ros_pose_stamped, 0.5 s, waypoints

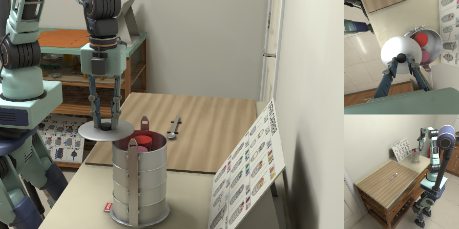R 422 -374 1105, 0 1 -100, 100 2 0, 30. Base. Camera 748 -1457 1552, -14 92 -36, 99 16 2
pose: {position: {x: 0.4216, y: -0.3740, z: 1.1053}, orientation: {x: -0.701, y: -0.713, z: -0.002, w: 0.002}}
gripper: {position: 0.0301}
base: {forward: 0.0000, left: 0.0000, turn_left: 0.000}

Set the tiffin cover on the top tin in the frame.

pose: {position: {x: 0.4915, y: -0.3723, z: 1.0995}, orientation: {x: -0.701, y: -0.713, z: 0.003, w: 0.005}}
gripper: {position: 0.0215}
base: {forward: -0.0001, left: 0.0000, turn_left: 0.000}
